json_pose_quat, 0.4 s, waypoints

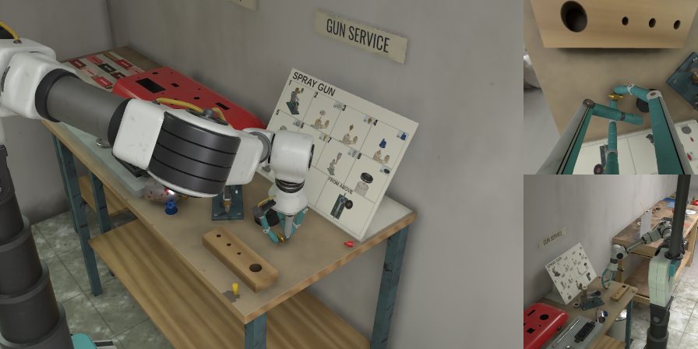R 512 -357 12, 13 23 -97, 48 84 26, 44, tips 0 54 154, 13 7 201, -12 12 199. Base. Camera -129 -1076 814, 53 65 -54, 78 -63 0
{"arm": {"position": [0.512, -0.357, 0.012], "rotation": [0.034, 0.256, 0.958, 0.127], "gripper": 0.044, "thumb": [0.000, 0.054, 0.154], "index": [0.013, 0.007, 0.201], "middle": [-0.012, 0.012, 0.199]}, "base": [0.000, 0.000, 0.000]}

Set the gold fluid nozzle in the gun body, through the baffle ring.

{"arm": {"position": [0.518, -0.300, 0.072], "rotation": [0.174, -0.018, 0.972, 0.155], "gripper": 0.029, "thumb": [0.000, 0.054, 0.155], "index": [-0.002, 0.005, 0.196], "middle": [0.000, 0.010, 0.196]}}
